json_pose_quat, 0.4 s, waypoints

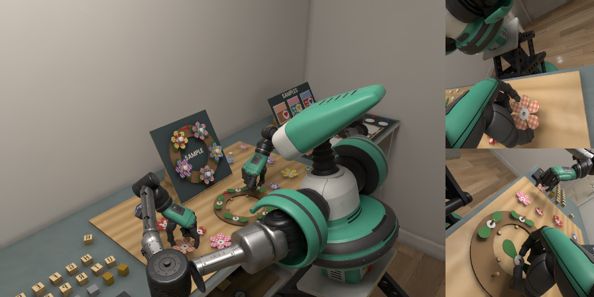R 405 -104 59, 0 2 -100, -5 100 2, 9, tips 17 29 106, 18 61 108, 7 44 71, -10 41 64, -21 39 57. L 386 285 66, 0 0 -100, 84 55 0, 35, tips 15 -12 124, 15 -82 126, 6 -43 72, -10 -40 63, -22 -40 57. Base. Camera -290 842 829, 60 -66 -45, -75 -67 -2
{"right": {"position": [0.405, -0.104, 0.059], "rotation": [0.003, -0.026, 1.000, 0.010], "gripper": 0.009, "thumb": [0.017, 0.029, 0.106], "index": [0.018, 0.061, 0.108], "middle": [0.007, 0.044, 0.071], "ring": [-0.010, 0.041, 0.064], "little": [-0.021, 0.039, 0.057]}, "left": {"position": [0.386, 0.285, 0.066], "rotation": [0.001, -0.476, -0.879, 0.000], "gripper": 0.035, "thumb": [0.015, -0.012, 0.124], "index": [0.015, -0.082, 0.126], "middle": [0.006, -0.043, 0.072], "ring": [-0.010, -0.040, 0.063], "little": [-0.022, -0.040, 0.057]}, "base": [0.000, 0.000, 0.000]}

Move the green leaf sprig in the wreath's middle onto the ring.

{"right": {"position": [0.400, -0.131, 0.060], "rotation": [-0.001, 0.009, 1.000, 0.006], "gripper": 0.007, "index": [0.018, 0.059, 0.108], "ring": [-0.010, 0.041, 0.063]}, "left": {"position": [0.386, 0.285, 0.065], "gripper": 0.033, "thumb": [0.015, -0.014, 0.124], "index": [0.015, -0.081, 0.126], "little": [-0.021, -0.040, 0.057]}}
